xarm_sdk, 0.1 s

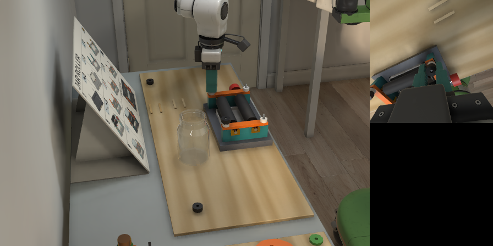R 718 -1 97, 0 0 -100, -18 -98 0, 21. Base. Camera 884 1283 796, -6 -84 -54, -100 8 -3
arm.set_servo_cartesian([718.1, -1.2, 97.3, 180.0, -0.1, -10.6])
arm.set_gripper_position(186)
base.move(0.0, 0.0, 0.0)

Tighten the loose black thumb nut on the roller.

arm.set_servo_cartesian([718.3, -1.2, 97.0, 180.0, -0.1, -39.1])
arm.set_gripper_position(114)
base.move(0.2, 0.2, 0.0)
